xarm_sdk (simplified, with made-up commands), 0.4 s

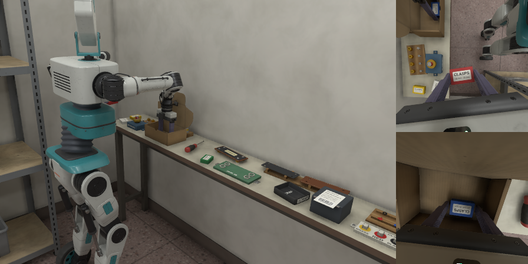R 504 -26 819, -4 1 -100, 0 -100 -1, 82. L 341 296 1008, 3 -17 -99, -98 -17 0, 69. Base. Camera -645 -1425 1518, 67 66 -34, 71 -70 4
right.set_servo_cartesian([503.6, -25.8, 819.5, -179.6, 2.1, 0.1])
right.set_gripper_position(545)
left.set_servo_cartesian([341.2, 296.4, 1007.6, -179.9, -9.9, -80.0])
left.set_gripper_position(457)
base.move(0.0, 0.0, 0.0)

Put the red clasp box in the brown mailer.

right.set_servo_cartesian([503.6, -25.9, 835.6, -179.7, 2.1, 0.1])
right.set_gripper_position(550)
left.set_servo_cartesian([347.3, 288.2, 1005.4, -180.3, -10.3, -77.4])
left.set_gripper_position(433)
